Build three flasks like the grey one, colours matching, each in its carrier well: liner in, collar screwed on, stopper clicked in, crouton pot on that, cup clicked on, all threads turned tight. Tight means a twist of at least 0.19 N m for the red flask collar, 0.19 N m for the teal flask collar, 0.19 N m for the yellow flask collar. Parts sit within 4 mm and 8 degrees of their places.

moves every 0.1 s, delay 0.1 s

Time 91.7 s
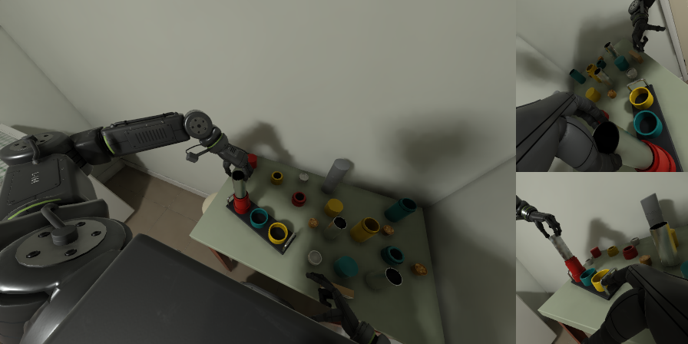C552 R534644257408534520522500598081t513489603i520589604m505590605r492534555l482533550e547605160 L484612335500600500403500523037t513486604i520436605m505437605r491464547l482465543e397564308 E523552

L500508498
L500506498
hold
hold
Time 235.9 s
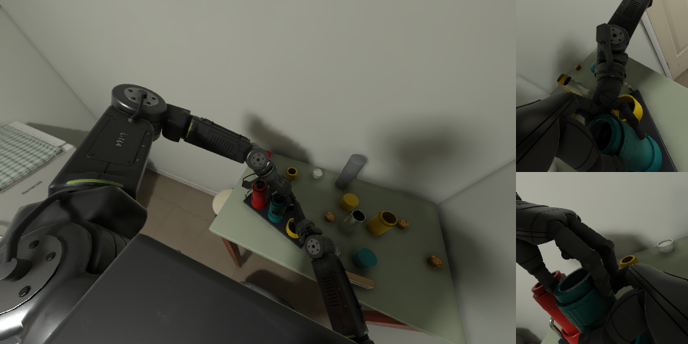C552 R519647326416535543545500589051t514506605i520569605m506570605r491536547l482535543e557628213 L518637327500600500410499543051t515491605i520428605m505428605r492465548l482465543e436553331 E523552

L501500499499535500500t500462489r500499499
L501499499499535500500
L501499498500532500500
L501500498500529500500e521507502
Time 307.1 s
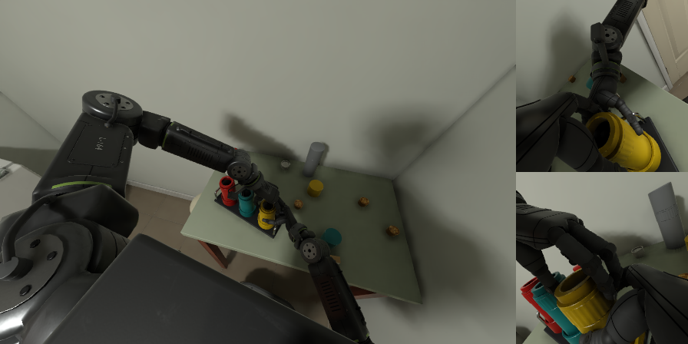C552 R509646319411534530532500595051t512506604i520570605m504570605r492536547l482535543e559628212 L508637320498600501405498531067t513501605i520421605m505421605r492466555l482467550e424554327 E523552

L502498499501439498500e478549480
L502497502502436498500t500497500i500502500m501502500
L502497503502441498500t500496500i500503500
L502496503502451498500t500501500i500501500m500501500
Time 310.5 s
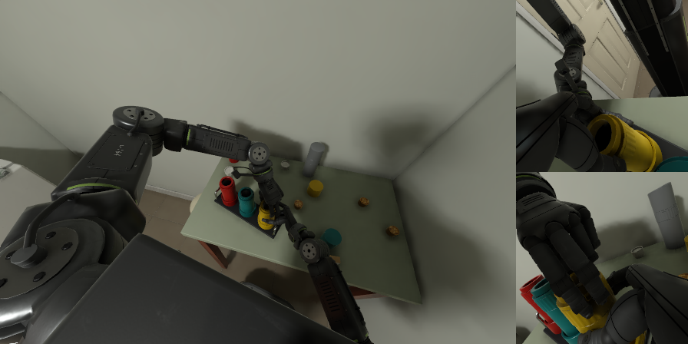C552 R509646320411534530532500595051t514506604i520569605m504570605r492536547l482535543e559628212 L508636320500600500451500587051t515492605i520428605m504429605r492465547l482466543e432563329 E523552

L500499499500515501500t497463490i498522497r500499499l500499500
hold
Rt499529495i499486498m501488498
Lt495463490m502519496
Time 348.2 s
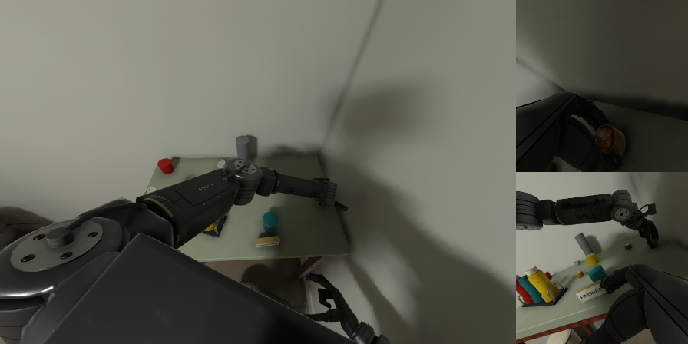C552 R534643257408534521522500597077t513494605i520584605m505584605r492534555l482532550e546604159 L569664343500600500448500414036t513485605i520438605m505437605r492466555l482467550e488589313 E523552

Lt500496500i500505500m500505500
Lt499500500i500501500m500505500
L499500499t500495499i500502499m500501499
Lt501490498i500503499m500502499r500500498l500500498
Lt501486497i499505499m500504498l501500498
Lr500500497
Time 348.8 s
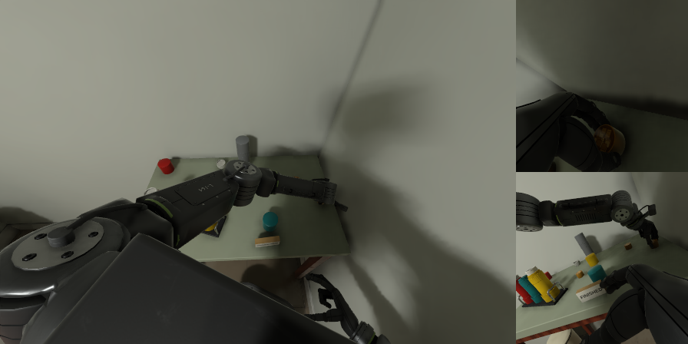C552 R534643257408534521522500597077t513494605i520584605m505584605r492534555l482532550e546604159 L569664343500600500448500414031t513484604i520441605m506440605r492466555l482467550e488590313 E523552

L498498499500501500500i499507499m499506498l501500498
L492492498500503500500r500500498
L482484496500505500500r500500498l500500498
L466476493500509500500
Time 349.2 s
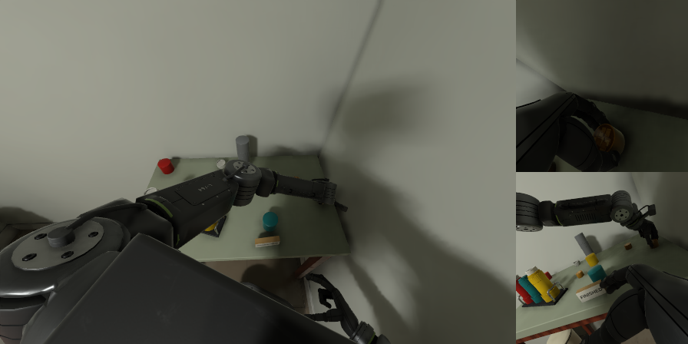C552 R534643257408534521522500597077t513494605i520584605m505584605r492534555l482532550e546604159 L569664343500600500448500415030t513483604i520441605m505440605r492466552l483467547e487590313 E523552

L450472490500513500500r500500498l500500498
L438471487499516500500
L432471485499518500500r500500498l500499498e420478528
L429471484499519500500e420474522
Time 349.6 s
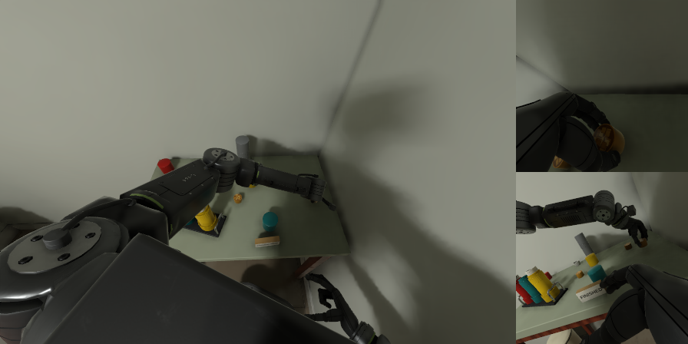C552 R534643257408534521522500597077t513494605i520584605m505584605r492534555l482532550e546604159 L559658341500600501440500420030t513483604i520441605m505440605r492466550l482467545e471587322 E523552

L429471483499520500500e421471515
L429471483499520500500r500499499l500499499e422469508
L429472483499520501500e422468501
L429472483499520501500e424466495
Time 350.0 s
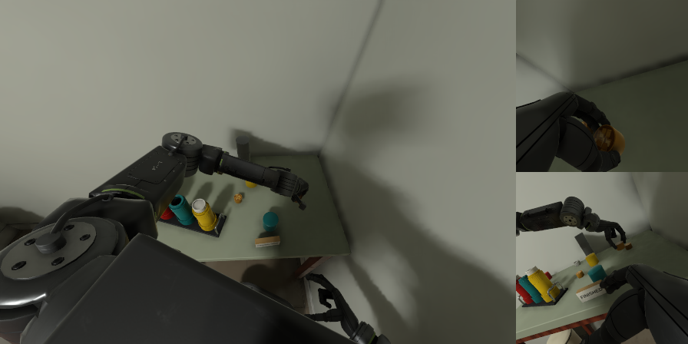C552 R534643257408534521522500597077t513494605i520584605m505584605r492534555l482532550e547604159 L537648337500600501424501435029t513483604i520441605m504440605r492466549l482466544e447579328 E523552

L429472483499519501500e426464489
L429472483499519500500m501506499r500499499e427462482
L429472483499519500500
L429472483499520500500
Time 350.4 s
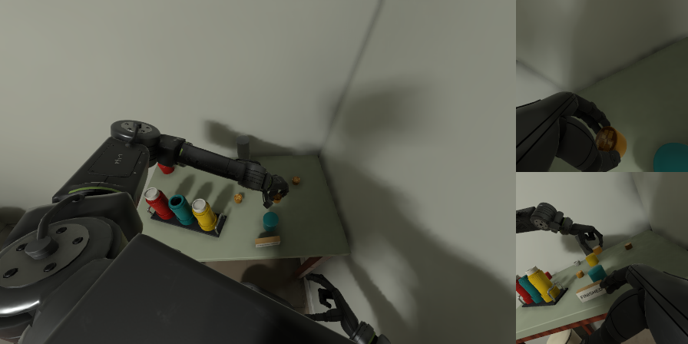C552 R534643257408534521522500597077t513494605i520584605m505584605r492534555l482532550e547604159 L515640332500600500413500451029t513483604i520441605m505440605r492465548l482465543e425569326 E523552

L430472483499520501500
L430472484499520500500
L431471484500519500500
L431471484500519500500
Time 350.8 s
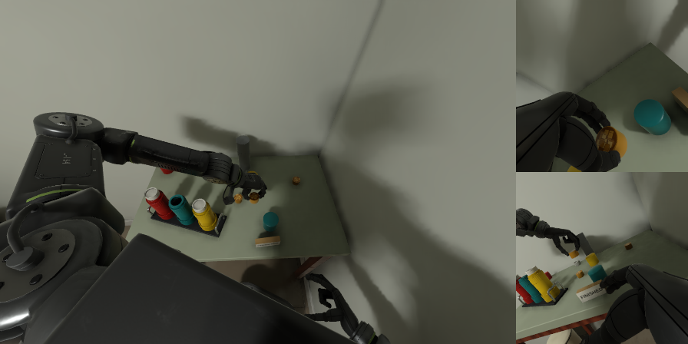C552 R534643257408534521522500597077t513494605i520584605m505584605r492534555l482532550e547604159 L497633328500600500405500468029t513483604i520441605m505440605r492465547l482465543e404557315 E523552

L432471483500519500500
L432472483499520500500
L433473483499520499500
L436478484499520499500
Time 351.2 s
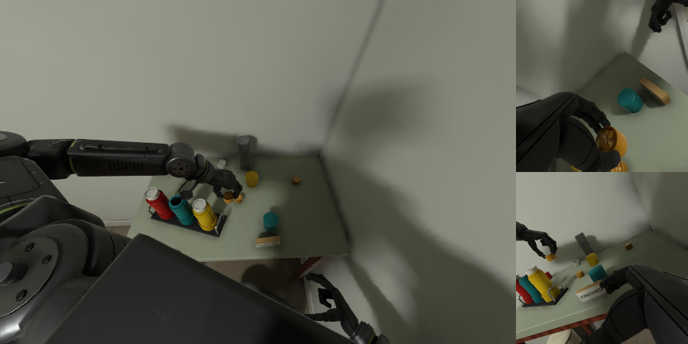C552 R534643257408534521522500597077t513494605i520584605m505584605r492534555l482532550e547604159 L473623324499600501401499489029t513483604i520441605m505440605r492465547l482465543e387554295 E523552

L442486485499518499500e480509441
L457498488499514499500e489509460
L472509492499509500500
L486511496
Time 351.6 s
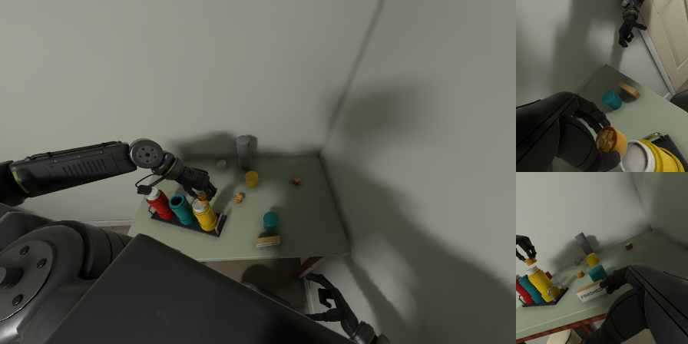C552 R534643257409534521522500597077t513494605i520584605m505584605r492534555l482532550e547604160 L455618319500600501400500508029t513483604i520441605m505440605r492465547l482465543e379556276 E523552

hold
hold
hold
L500500499
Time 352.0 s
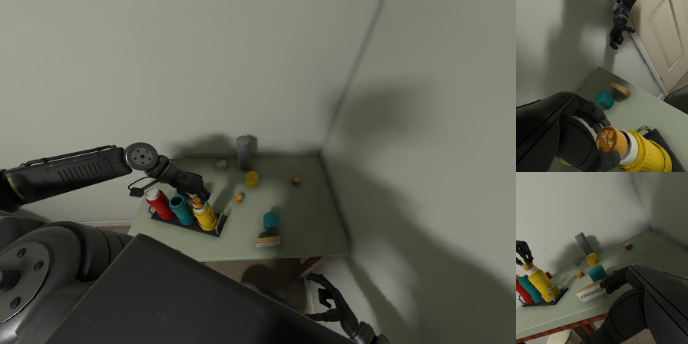C552 R534644257409534521522500597077t513494605i520584605m505584605r492534555l482532550e547604160 L451621318500600500401500512029t513483604i520441605m505440605r492465547l482465543e379557274 E523552

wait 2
L501501500500500499500
L501503500500500498500
L501505499500500497500
L501507499t501491499i499505499m500505499r500499500
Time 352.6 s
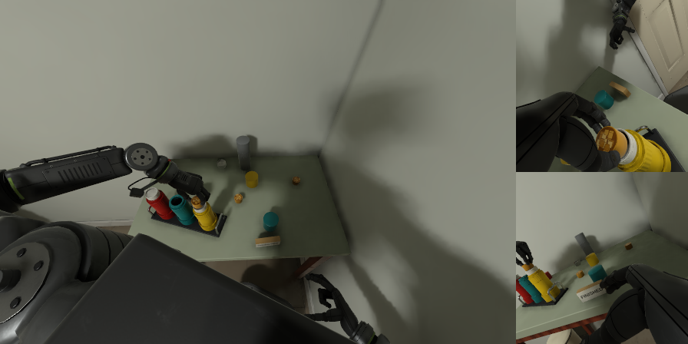C552 R534644257409534521522500597077t513494605i520584605m505584605r492534555l482532550e547604160 L451622318501600500401501512029t513483604i520441605m505440605r492465547l482465543e379557274 E523552

L501506499t500497500i500502500m500502500
L501504499500501499500t500501500i500499500m500499500r500501500
Lt500501500i500498500m500498500r500501500
Lt500501500i500498500m500498500
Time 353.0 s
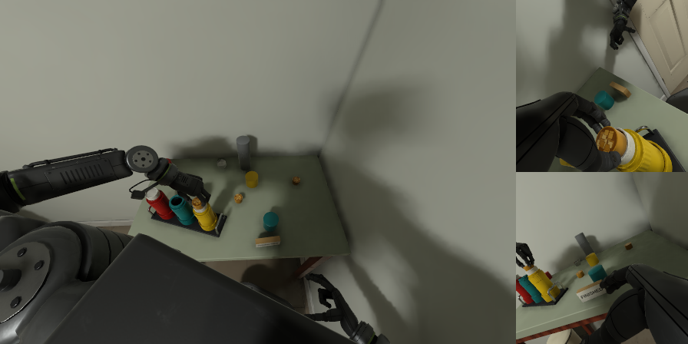C552 R534644257409534521522500597077t513494605i520584605m505584605r492534555l482532550e547604160 L451623318503600500401503512031t513484605i520441606m505440606r492464547l482465543e379557274 E523552

Lt500502500i500497500m500497500
Lt500505500i500493500m500494500r500500501l500500501
Lt500508500i500491500m500491500l500501503
Lt500506500r500501505
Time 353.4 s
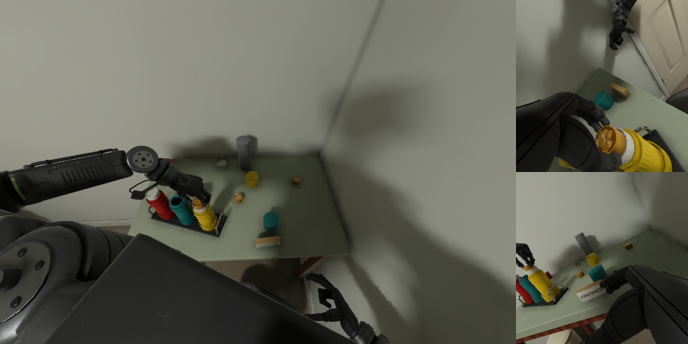C552 R534644257409534521522500597077t513494605i520584605m505584605r492534555l482532550e547604160 L451624318503600500401503512038t513486605i520436606m505436606r492465548l482465543e379557274 E523552

Lt500503500l501502503
Ll501501503
L502499500l501501502
Lr500500502
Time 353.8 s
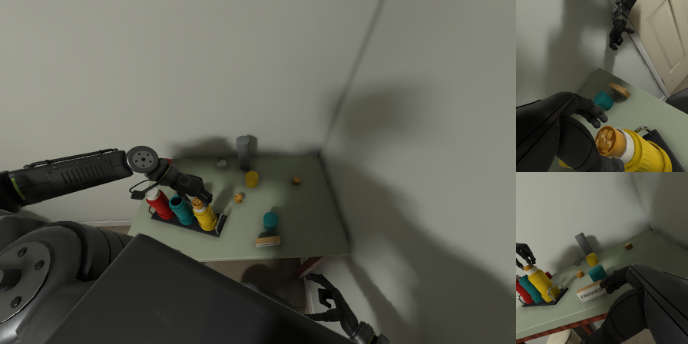C552 R534644257409534521522500597077t513494605i520584605m505584605r492534555l482532550e547604160 L451624318503600500401503513050t513492605i520430606m505429606r492466552l482467547e379557274 E523552

Ll500500502
hold
Lr499500502
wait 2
L501488500
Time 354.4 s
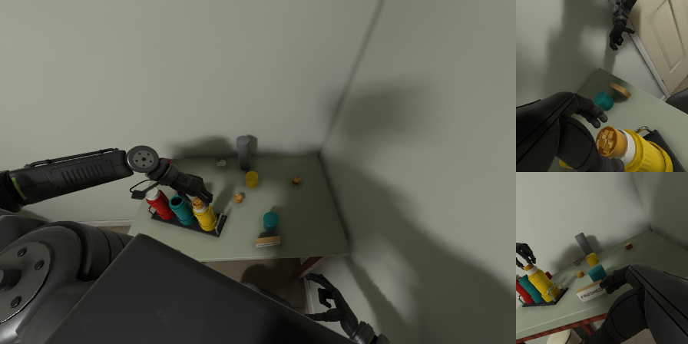C552 R534644257409534521522500597077t513494605i520584605m505584605r492534555l482532550e547604160 L451624318503600500401503513050t513492605i520430606m505429606r492466555l482467550e379557274 E523552

L503478501500499500500
L510474504500497500500
L520479509500493500500
L534493517500487501500
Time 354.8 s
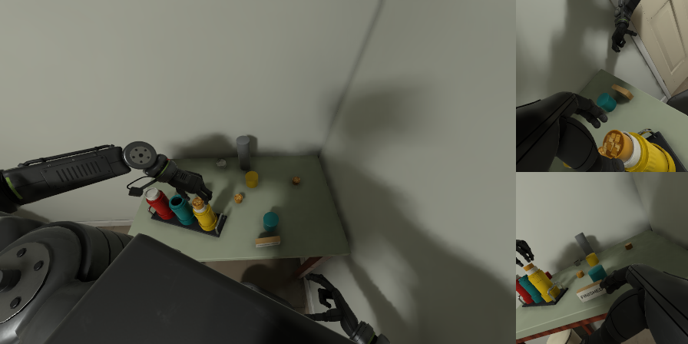C552 R534644257409534521522500597077t513494605i520584605m505584605r492534555l482532550e547604160 L452619318503600500401503512050t513492605i520430606m505429606r491466555l482467550e379557273 E523552

L547507525500482501500
L557518531500478501500
L563524533500476500500
L566526534500475500500
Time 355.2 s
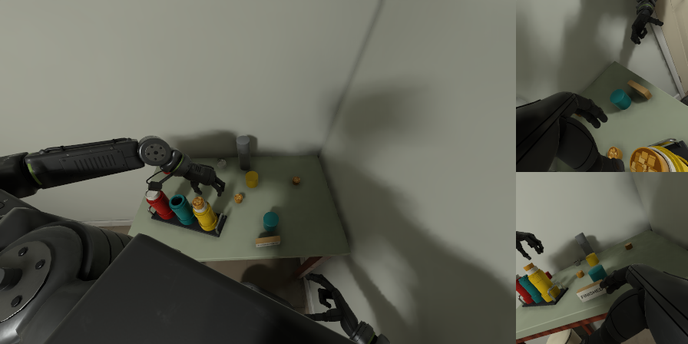C552 R534644257409535521523500597077t513494605i520584605m505584605r492534555l482532550e547604160 L463619325501600500400501496050t513492605i520430606m505429606r491466556l482467550e382555285 E523552

L567526533501475499500
L568526533501475499500
L568526532501476499500
L568526533501475499500e563518554
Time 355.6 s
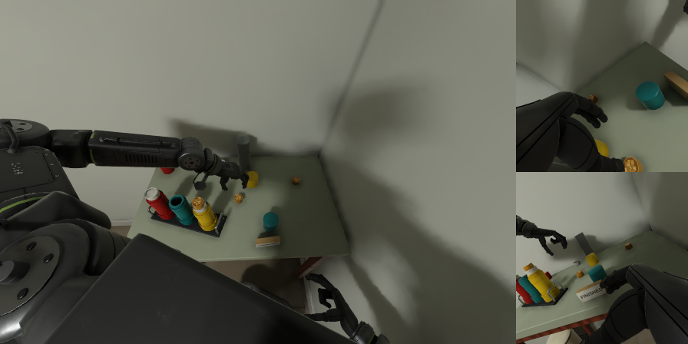C552 R534644257409535521523500597077t513494605i520584605m505584605r492534555l482532550e547604159 L482627335500600499404500470050t513492605i520430606m505429606r491466556l482467550e396554307 E523552

L568526533501475499500
L568526534502474499500
L568526534502474499500
L567527534502474499500
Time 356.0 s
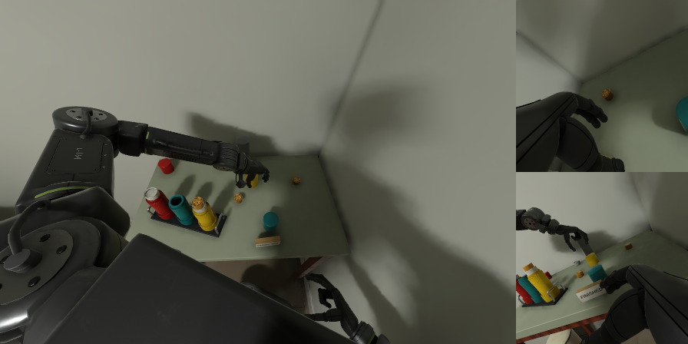C552 R534643257409535521523500597077t513494605i520584605m505584605r492534555l482532550e547604159 L502635345500600499415500447050t513492605i520430606m505429606r491466556l482467550e415559323 E523552

L567527533501474499500m500501500e577532519
L566527533501474500500
L566527533501474500500
L565527533501475500500
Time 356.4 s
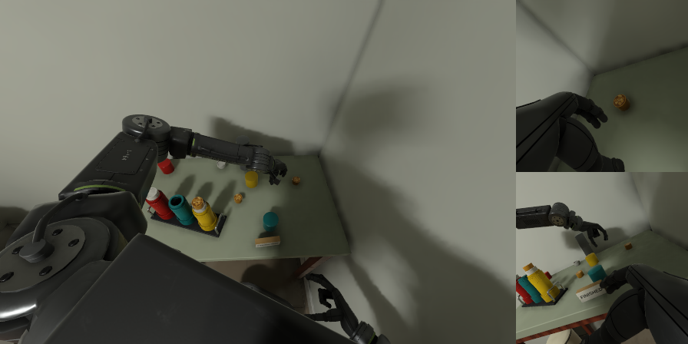C552 R534643257409535521523500597077t513494605i520584605m505584605r492534555l482532550e547604159 L522643356500600499432500427050t513492605i520430606m505429606r491466556l482467550e437569329 E523552

L561527531501476500500
L548527524501481500500
L533525516501486500500
L518519508
